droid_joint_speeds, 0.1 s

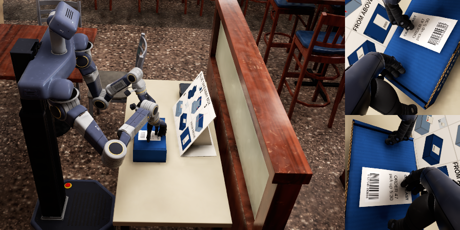R joints 36 71 -87 97 71 -70 1, 458 -59 108, -10 -18 -98, 51 84 -20, 69, tips 15 7 125, 21 90 125, 3 90 125, -12 88 122, -28 90 109. L joints 13 22 -29 115 17 -108 -4, 409 106 106, -18 10 -98, -85 48 21, 65, tips 15 -6 125, 21 -86 126, 4 -86 125, -12 -88 122, -28 -90 109. Torso joints 577. Base. Camera 433 -1498 1362, 6 79 -61, 100 -3 7

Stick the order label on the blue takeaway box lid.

[0.12, -0.06, -0.08, 0.25, -0.11, -0.02, 0.15, 0.28, 0.000, 0.000, 0.000, 0.000, 0.000, 0.000, 0.000, 0.000, 0.000, 0.000, 0.000, 0.000, 0.000, 0.000, 0.000, 0.00, 0.00, 0.00, 0.00, 0.00, 0.00, 0.00, 0.30, 0.000, 0.000, 0.000, -0.009, -0.013, -0.002, 0.001, -0.012, -0.002, 0.000, 0.000, 0.000, 0.000, 0.000, 0.000, 0.000, 0.000, 0.000, 0.00]
